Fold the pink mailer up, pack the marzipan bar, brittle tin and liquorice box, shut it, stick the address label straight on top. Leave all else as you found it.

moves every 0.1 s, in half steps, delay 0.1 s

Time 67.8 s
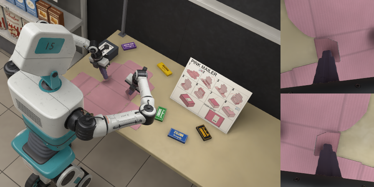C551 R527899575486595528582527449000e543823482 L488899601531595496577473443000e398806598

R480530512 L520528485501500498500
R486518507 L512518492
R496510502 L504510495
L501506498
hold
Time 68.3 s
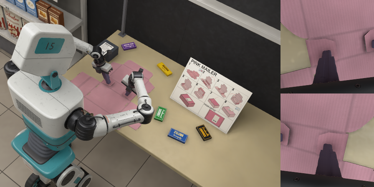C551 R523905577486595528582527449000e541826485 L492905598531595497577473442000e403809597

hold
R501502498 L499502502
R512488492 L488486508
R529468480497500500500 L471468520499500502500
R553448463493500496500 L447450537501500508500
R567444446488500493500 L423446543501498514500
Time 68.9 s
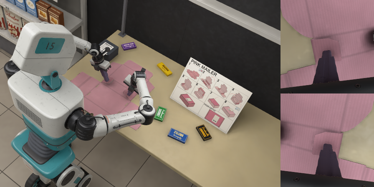C551 R527900574487595527582526449000e543824483 L488900601530595497577474442000e399807598

R568464424484502492500 L402462534502498517500e442460507
R562488403481502492500 L387488521502498520500
R556502394481502492500 L382502512501500521500
R552506393484502492500 L380508508501500521500
R550508391484500492500 L378510506501498521500
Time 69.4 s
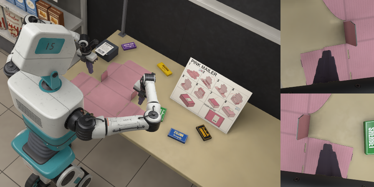C551 R543894553494599514583513445000e549817469 L463894608516599499581486443000e383799600

R549514393482500493500e511486439 L381512503500498518500
R538528410485500493500 L402528500500500516500e440520497
R523544431488500495500 L426546496500500513500e464528499
R509554458 L455556494e489524501
R499552479 L481550492e496526502
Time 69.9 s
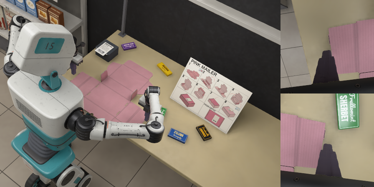C551 R553900527500600501583500444000e551816454 L434900608501600500583499444000e366801599

R498532493 L494530495e499520502
R498510499 L500510497e502512501
Le500500500
hold
hold
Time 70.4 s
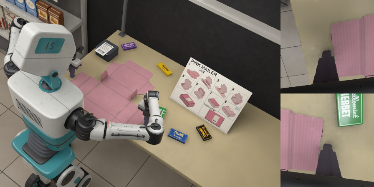C551 R553907524500600500583500444000e551818453 L432908607500600500583500444000e366805599

L500500500
hold
R496500502 L503502500
R491502505 L507502498
R488502508500502500500 L512502495
R488500508 L514500493
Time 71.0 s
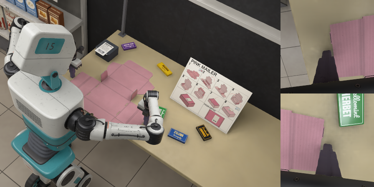C551 R552907525500600500583500444000e551818453 L433908607500600500583500444000e367805599

R489500507 L512500492
hold
R493496505 L507496495
R491486505 L507486495
R491478505 L508478494
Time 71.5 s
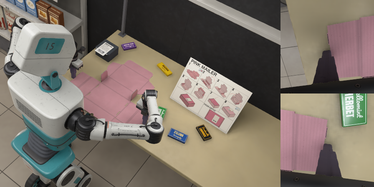C551 R551907526501600499582499443000e551819454 L434908606499600500583501444000e368805600

R489474507 L511472493
R487472510 L515470491
R484470513 L516470490
R479470516 L520468485
R475470518 L524468483
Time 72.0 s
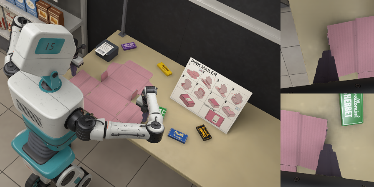C551 R550900526501600499582498443000e551816454 L435901605499600501583501444000e368802599

R472472518 L527470483
R472476518 L527476483
R481488513 L519486487
R495504503 L505500497
R511514493502498501500 L489512507
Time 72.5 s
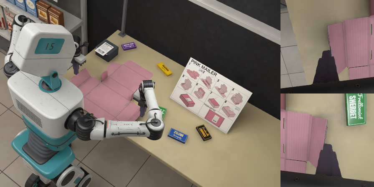C551 R546893530501600499582499443000e551814456 L439893602499600500583501444000e370799599

R524520483 L475520518
R531520479 L469520521
R529514480 L471512520
R515504479 L473504504
R493498471 L476498483e481492495
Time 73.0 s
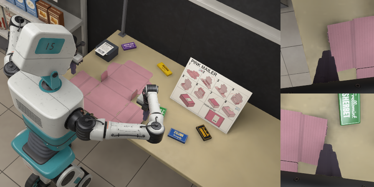C551 R551897526501600500583499444000e551815452 L434897606500600500583500444000e364801599

R472494456 L470494457
R455490438 L460490436
R438492436 L464492418
R421500451 L484498409
R415514471 L505514409
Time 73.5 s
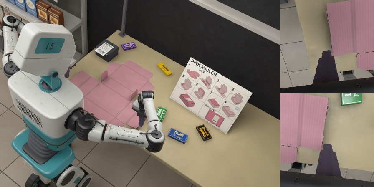C551 R542895513501600500583499444000e551814439 L425895593501600500583499444000e355800596

R414526491e502506523 L524526417
R428534506 L531534437e570506516
R457536511 L526538465
R480530509 L516528484
R493514505 L507512495
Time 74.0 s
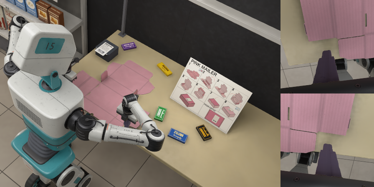C551 R523902510501600500583499444000e551817444 L430902574500600500583500444000e367802599

hold
hold
hold
hold
R496512502 L504514498
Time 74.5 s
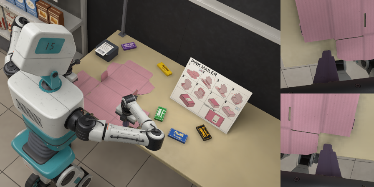C551 R522904511501600500583499444000e551817445 L431904574500600500583500444000e368803600

R495524503 L508526496
R489520507 L514520493
R484508510 L516508490
R484502510 L515500489
R488500508 L513500490
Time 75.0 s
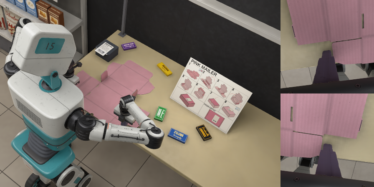C551 R519908513501600500583499444000e551819448 L434908572500600500583500444000e373805600

R492500506 L508500494
R493498505
R493490505 L505492497
R493482505 L505484497
R491476505 L508476494
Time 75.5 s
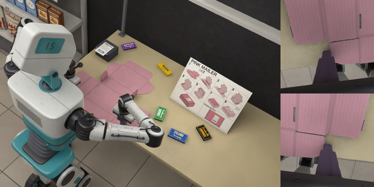C551 R519906513502600499583498444000e551820450 L434907571499600500583501444000e375805600

R489472507 L511472493
R487470510 L514470493
R483470512 L516468490
R479470513 L521468487
R479472513503500505500 L521470487498502496500
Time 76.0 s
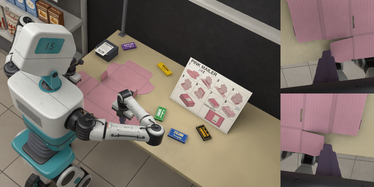C551 R517900514502600499582498443000e551817450 L436900570499600500583501444000e375801600

R496484502509500515500 L503484500492502488500
R517500488513500521500 L481500513487500479500
R528522482517500524500 L472522518483500473500e386528481
R524540483518500525500 L475540515483500473500e398536476
R515548491515500520500 L488548508485500480500e439530483
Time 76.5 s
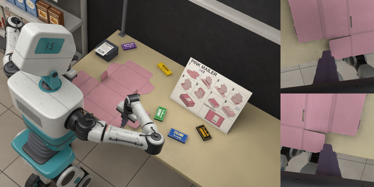C551 R519899513486599509581517444000e551817439 L434899572515598490581482444000e360803598

R502542501510500513500 L500544500490500487500e475526493
R489524507505500507500 L511526493e503514503
R481504510 L517504488
R481480513 L520478488
R481464513 L519464487500500500500
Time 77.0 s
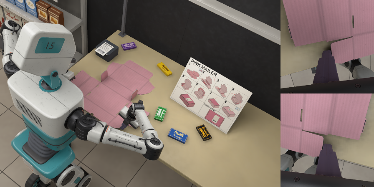C551 R518905514477596515579527446000e549819433 L435906571522596484579473445000e354808596

R474458520 L526458480
R464464525 L535462477
R453472532 L547470468
R449480533 L551480467
R448490535e505498553 L550490464e565488512
